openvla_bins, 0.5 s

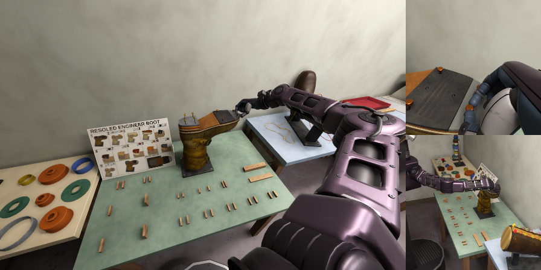R 158 -96 639, -61 68 40, -25 -65 72, 1, tips 14 26 91, 16 44 91, 5 36 56, -8 35 50, -18 34 45. Base. Camera 682, 0 -76 -65

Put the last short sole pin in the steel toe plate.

128 128 127 128 128 128 0 128 128 128 128 128 128 128 128 128 128 128 128 128 128 128 128 128 128
